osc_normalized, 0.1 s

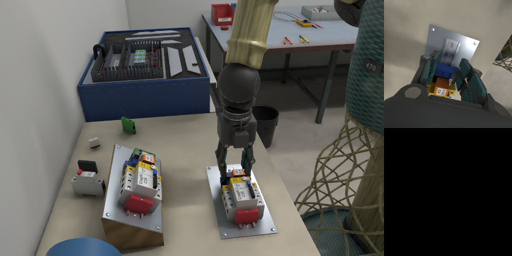R 599 49 55, -1 0 -100, -98 18 1, 47. Base. Camera 858 577 553, -23 -80 -55, -96 29 -2

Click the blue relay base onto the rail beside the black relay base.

[0.000, 0.000, -0.018, 0.000, 0.000, 0.000, 0.36, 0.000, 0.000, 0.000]
